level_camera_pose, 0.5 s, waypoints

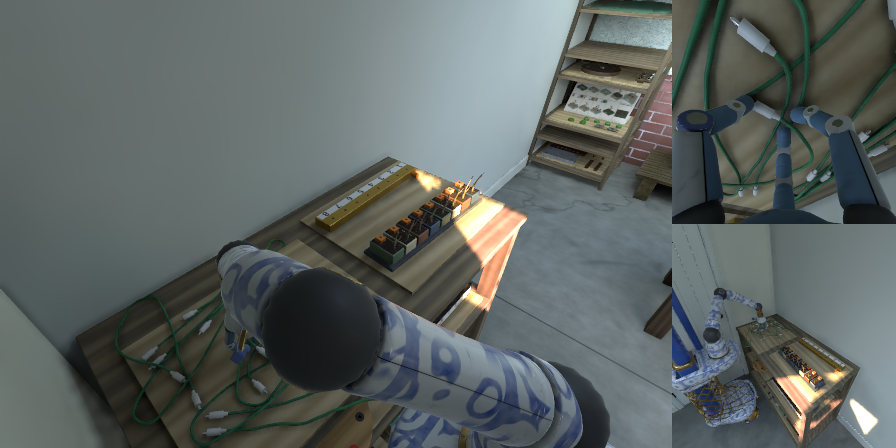R -191 662 430, -9 99 5, -86 -10 51, 38, tips 0 -47 147, 15 9 147, -15 8 147. Base. Camera 1537, -2 63 78, 100 3 0
R452665357491599505414490551038t500500500i500500500m500500500 B500500500

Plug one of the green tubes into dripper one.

R452666357496600503413495550038t500500499
